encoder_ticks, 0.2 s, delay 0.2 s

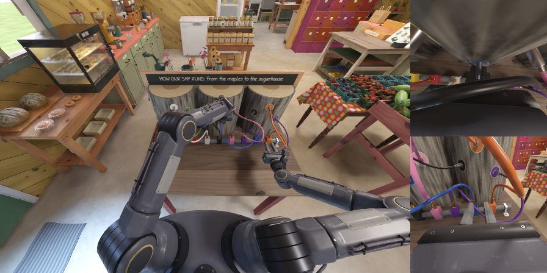R joints 80 62 50 124 -30 -50 123, 509 -369 142, 98 -7 -19, -7 -100 3, 23. L joints -31 72 -2 49 -39 48 49, 678 -100 175, 50 -1 -87, -1 -100 1, 14. Torso joints 563. Base. Head 0 50. Camera 44 -3 773, 65 0 -76, 0 -100 0
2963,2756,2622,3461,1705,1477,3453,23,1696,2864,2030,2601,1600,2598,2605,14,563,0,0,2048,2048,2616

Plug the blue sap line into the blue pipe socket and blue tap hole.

3095,2620,2661,3558,1723,1576,3518,61,1703,2872,2022,2580,1589,2581,2604,0,562,0,0,2048,2048,2616
